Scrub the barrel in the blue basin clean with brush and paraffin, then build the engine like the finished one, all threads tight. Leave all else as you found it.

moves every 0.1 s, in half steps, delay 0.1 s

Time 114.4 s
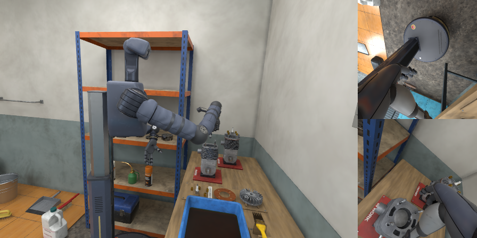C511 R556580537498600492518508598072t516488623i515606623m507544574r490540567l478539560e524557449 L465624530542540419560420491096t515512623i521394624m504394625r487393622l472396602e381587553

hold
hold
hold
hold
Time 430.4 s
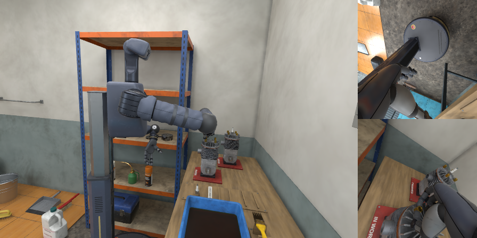C511 R550590543500600500550500587002t517535606i518559608m507545563r490543556l478542551e531541442 L465623529542540419560420491096t515512623i521394624m504394625r487393622l472396602e381588553

R500502498500532500500
R502502498498540500500
R502502498498542500500
R502502498500540500500
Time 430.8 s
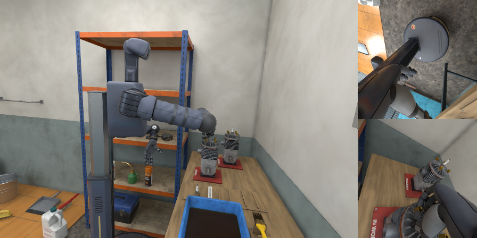C511 R550590543500600500566500576002t517535606i518559608m507545563r490543556l478542551e531541444 L465624530542540419560420492096t515512623i521394624m504394625r487393622l472396602e381588553

R502502498500536500500
R502502496498524500500e499494514
hold
hold
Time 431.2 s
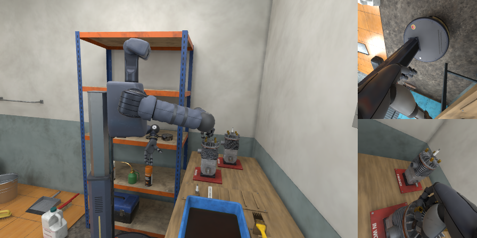C511 R550590544501600500582500557002t514535606i519559608m507545563r490543556l478542551e530541448 L465624530542540419560420492096t515512623i521394624m504394625r487393622l472396602e381588553

hold
R502502496500512502500
R504502494500524502500
R504502494498528500500t508524483
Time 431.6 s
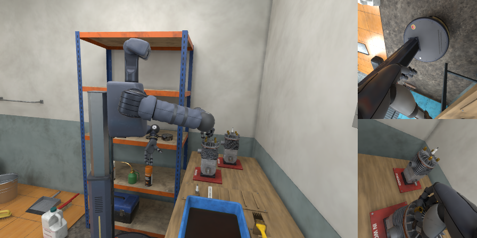C511 R550590544500600500584500554002t514535606i519559608m507545563r490543556l478542551e530541448 L465624530542540419560420492096t515512623i521394624m504394625r487393622l472396602e381588553

R504502494498528500500
R504502492500518500500
hold
hold
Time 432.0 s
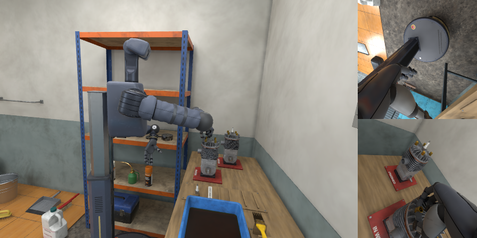C511 R550590544501600501592499539002t513535606i519559608m507545563r490543556l478542551e529541452 L465624530542540419560420492096t515512623i521394624m504394625r487393622l472396602e381588553

R504500492498502502500t507519488i503482488
Rt503507497i501493497
R502498492498500502500t500499500i500501500
R502498492498494500500t499498500i499502500
R502498494500472500500t499496500i499503500
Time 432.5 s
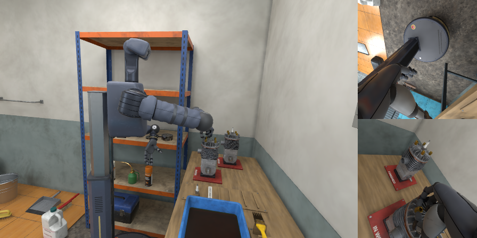C511 R550590544500600500592500539003t513534607i519559608m507545563r490543556l478542551e529541452 L465624530542540419560420492096t515512623i521394624m504394625r487393622l472396602e381588553

R500498498500448502500t500495500i500504500
R500500500500438502500t502497500i499504499m500499505r500498503l501498503e510490460
R502498502502442500500t504499500m500498507l500499503
R502498502502464500500m500498507r500498507l500499504
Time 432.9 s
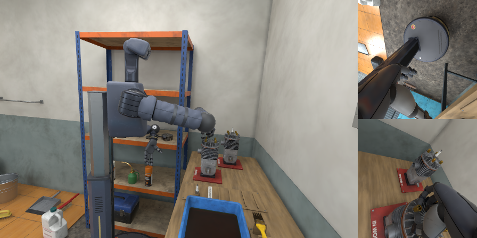C511 R550590543500600499575501566010t513529606i518564608m507544564r490543557l478542552e531540446 L465623529542540419560420491096t515512623i521394624m504394625r487393622l472396602e381588553

Rt503500500m500500506r500500504l500499502
Rr500500503l500500502
Ri500499500m500501503r500500502l501498503
Rt500502500i500497500r500499504l501499504
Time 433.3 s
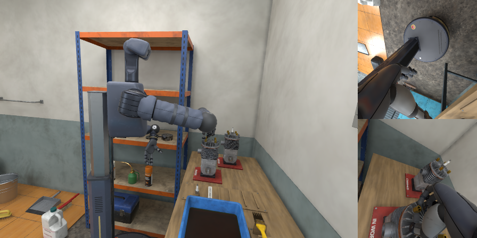C511 R551590543500600500564500577010t517529607i518565607m507543572r490541562l478540555e531540443 L465623529542540419560420491096t515512623i521394624m504394625r487393622l472396602e381588553

Rt500504499i500497499m499500500r500499502
R498500500t500502500i500498500m499500500r500500502
Rt501503499i501497499m500500499r500500499l500500499
Rt500499500i500500501m500500501r500500501l500500501
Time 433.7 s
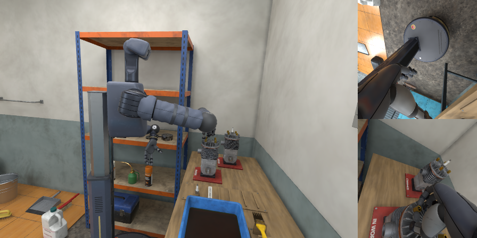C511 R551590543500600500564500577006t517532606i518563607m506543574r490540566l479539559e531540443 L465624529542540419560420491096t515512623i521394624m504394625r487393622l472396602e381588553

Rt500502499i500496499m501500500r500500499l501500500
Rt500501501i500498501m500500501r500500501l500500501
Rt500503501i501496501
Rt500503500i500501500
Rt500501499i500497499
Rt501511494i502488493m500500498r500500498l501500498
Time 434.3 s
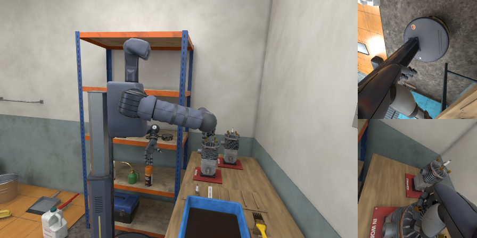C511 R550590543500600500564500577003t518534607i519560609m506543574r490540566l478539560e531540443 L465624530542540419560420491096t515512623i521394624m504394625r487393622l472396602e381588553

Rt502519488i504480487m500500497r500500497
Rt503523485i505477483m500500497r500500497l501500497
Rm500500497r500500497l501500497
Rt503524484i505477483m500500497r500500497
Rm500500497r500500497l500500498
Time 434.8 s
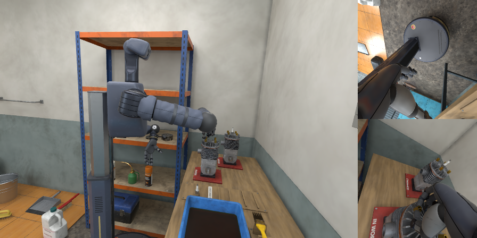C511 R551590543500600500564500577001t518535606i519559608m506543571r490540563l479539557e531540443 L465624529542540419560420491096t515512623i521394624m504394625r487393622l472396602e381588553

Rm500500497r500500497l500500498
R500500500500502500500
R500500500500518500500m500500497r500501497l500501498
R500500498500536500500
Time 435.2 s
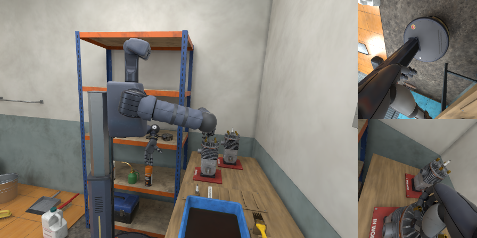C511 R550589543500600500564500577001t517536606i518559608m506543567r490540560l479539554e531540443 L465624530542540419560420491096t515512623i521394624m504394625r487393622l472396602e381588553

R502500498500546500500m500500497l500501498
R502500496498544500500
R502502496498528500500i505476482m500501498r499501499l500501499
R504502496
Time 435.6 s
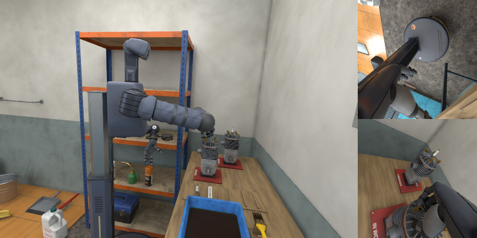C511 R550589543500600500584500555001t514536606i519560609m506543564r490541557l479540552e530541448 L465624530542540419560420492096t515512623i521394624m504394625r487393622l472396602e381588553

hold
Rt508523483m500501500r500502499l500501499
hold
R504502494500508500500
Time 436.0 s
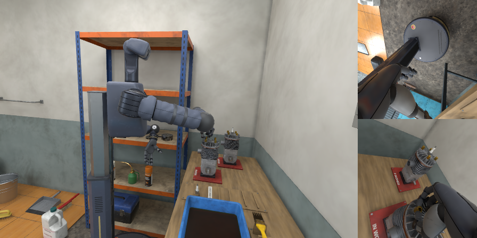C511 R550589543500600500586500551002t514535606i519559609m506545563r490543556l478542551e530541449 L465624530542540419560420492096t515512623i521394624m504394625r487393622l472396602e381588553

R504502494500516500500
R504502492498520502500e499494512
R504502492498518502500
R506502492498512500500
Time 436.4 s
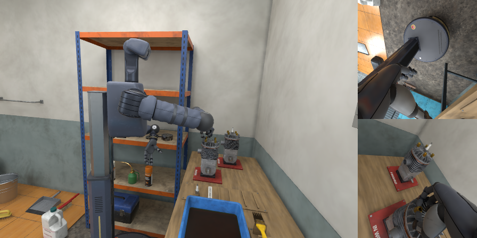C511 R550589544500600500591500542002t513535606i519559609m506545563r490543556l478542551e530541451 L465624530542540419560420492096t515512623i521394624m504394625r487393622l472396602e381588553

hold
Rt509525483
hold
R502500496500500500500
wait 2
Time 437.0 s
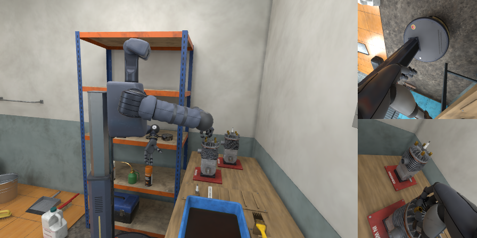C511 R550589544501600500592499539002t513535606i519559609m506545563r490543556l478542551e530541452 L465624530542540419560420492096t515512623i521394624m504394625r487393622l472396602e381588553

R502500496
R500500498500500500500t510525482
hold
hold
hold
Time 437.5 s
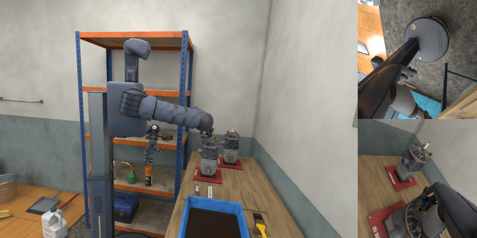C511 R550589544501600501592499540002t514535606i519559609m506545563r490543556l478542551e529541452 L465624530542540419560420491096t515512623i521394624m504394625r487393622l472396602e381588553

R500500500500500500500
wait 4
R502500496t505515491i502486491
R504500492498504502500t500502499i500498499
R506500490t499499500i500501500
